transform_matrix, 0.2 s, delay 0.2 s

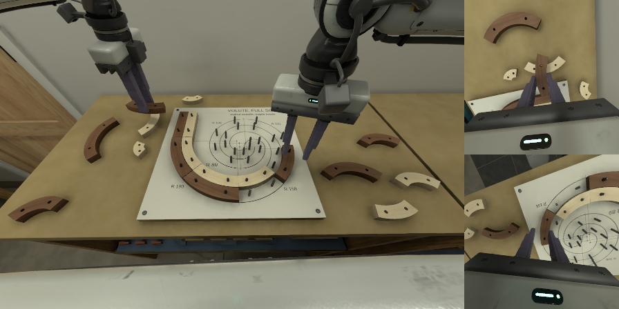R 366 -161 81, 0 -11 -99, 43 90 -10, 35. L 547 238 92, 2 6 -100, 99 -10 1, 28. Base. Head -2 53. Camera 144 -2 367, 60 -2 -80, -4 -100 0
right matrix: -0.902 0.431 0.000 0.366 0.429 0.896 -0.113 -0.161 -0.048 -0.102 -0.994 0.081; gripper: 0.035
left matrix: 0.102 0.995 0.017 0.547 0.993 -0.103 0.060 0.238 0.061 0.011 -0.998 0.092; gripper: 0.028
base: 0.000 0.000 0.000
head: -0.035 0.924

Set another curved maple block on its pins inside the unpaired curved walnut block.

right matrix: -0.704 0.710 -0.010 0.320 0.709 0.703 -0.056 -0.239 -0.032 -0.047 -0.998 0.083; gripper: 0.045
left matrix: -0.063 0.998 -0.003 0.469 0.997 0.063 0.050 0.137 0.050 0.000 -0.999 0.092; gripper: 0.016
